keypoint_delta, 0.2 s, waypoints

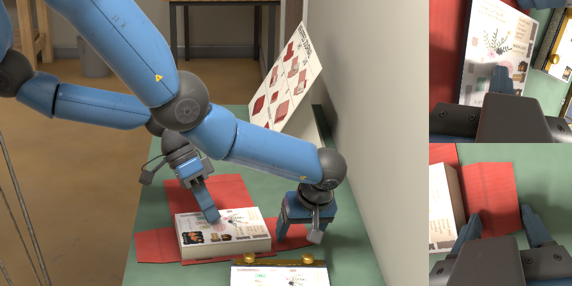R 166 772 1225, -14 89 44, 98 7 17, 66. L -10 739 1241, 46 81 -36, 15 -47 -87, 0. Base. Camera 792, 0 42 91, 100 1 0

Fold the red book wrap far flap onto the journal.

R495501499501500501492502499 L499507500498500501498500501 B500500500
